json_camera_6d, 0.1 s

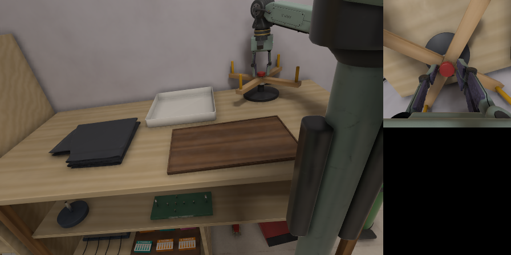R 308 -249 925, 14 85 51, -92 -7 38, 43. Base. Camera 417, -15 -85 -51
{"arm": {"position": [0.308, -0.249, 0.925], "rotation": [-0.356, 0.524, -0.773, -0.923, -0.070, 0.378], "gripper": 0.043}, "base": [0.000, 0.000, 0.000]}

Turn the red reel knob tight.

{"arm": {"position": [0.308, -0.249, 0.925], "rotation": [-0.147, 0.527, -0.837, -0.979, 0.046, 0.200], "gripper": 0.003}, "base": [0.000, 0.000, 0.000]}
